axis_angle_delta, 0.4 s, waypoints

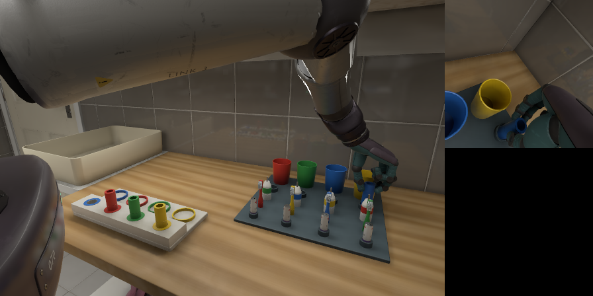R 783 77 69, 0 0 -100, 85 -53 0, 16, tips 16 30 125, 21 61 125, 4 61 125, -10 40 66, -21 39 59. Base. Camera 196 -241 351, 46 84 -29, 87 -49 -3

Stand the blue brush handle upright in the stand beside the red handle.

position: 0.0 0.1 0.8; rotation: -0.25 -0.96 0.11 0.1; gripper: 0.2; thumb: -0.2 0.0 0.0; index: -0.1 -0.2 0.1; middle: 0.0 -0.1 0.1; ring: 0.0 0.0 0.1; little: 0.1 0.0 0.1
base: 0.0 0.0 0.0
